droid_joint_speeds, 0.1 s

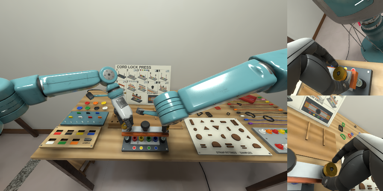R joints 130 20 -115 124 75 -88 132, 470 -102 141, 0 0 -100, 87 -50 0, 23, tips 15 19 124, 15 72 125, 7 44 69. L joints 109 28 -98 86 133 -80 -83, 469 81 140, 0 1 -100, 70 71 0, 24, tips 16 -19 124, 15 -72 125, 6 -43 70. Torso joints 208. Base. Head 0 35. Camera 200 0 497, 81 0 -58, 0 -100 0

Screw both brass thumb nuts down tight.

[0.06, 0.73, -0.20, 0.39, -0.76, 1.14, -1.72, 0.76, 0.000, 0.000, 0.000, 0.000, 0.000, 0.000, 0.000, 0.001, 0.010, 0.27, 0.57, -0.32, 0.92, -0.50, 1.34, 1.91, 0.77, 0.000, 0.000, 0.000, 0.000, 0.000, 0.000, 0.000, 0.000, 0.000, 0.008, 0.000, 0.000, 0.00, 0.00, 0.00]
